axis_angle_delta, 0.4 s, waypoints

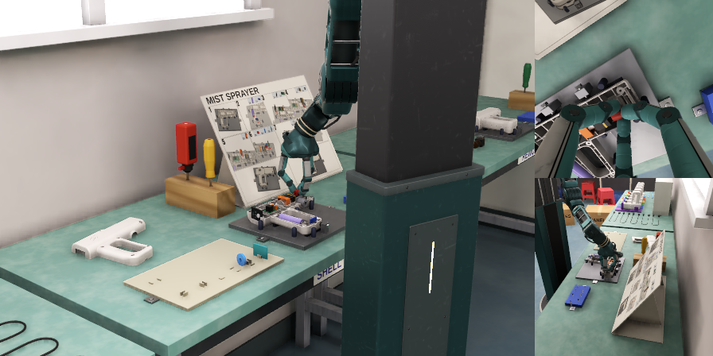R 474 -151 61, 0 0 -100, -65 -76 0, 7, tips 0 -15 152, 4 2 147, -14 8 152. Base. Camera -1048 878 674, 81 -50 -30, -52 -85 0

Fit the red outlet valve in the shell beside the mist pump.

position: 0.0 0.2 -0.3; rotation: -0.23 -0.77 0.60 0.1; gripper: 0.0; thumb: 0.0 0.9 -0.4; index: -0.1 -0.1 -0.1; middle: 1.0 -0.5 -0.6
base: 0.0 0.0 0.0
